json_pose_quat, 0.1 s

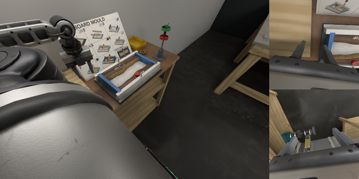R 369 -281 262, 0 0 -100, 0 -100 0, 110. L 186 496 134, 0 0 -100, 99 -16 0, 53. Base. Head 45 52. Camera 91 54 486, 44 44 -79, 71 -70 0
{"right": {"position": [0.369, -0.281, 0.262], "rotation": [0.000, 1.000, -0.001, 0.002], "gripper": 0.110}, "left": {"position": [0.186, 0.496, 0.134], "rotation": [0.001, 0.761, 0.649, -0.001], "gripper": 0.053}, "base": [0.000, 0.000, 0.000], "head": [0.791, 0.905]}

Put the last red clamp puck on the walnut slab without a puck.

{"right": {"position": [0.371, -0.281, 0.261], "rotation": [0.000, 1.000, -0.001, 0.000]}, "left": {"position": [0.187, 0.496, 0.134], "rotation": [0.000, 0.761, 0.649, -0.002]}, "base": [0.001, 0.000, 0.016]}
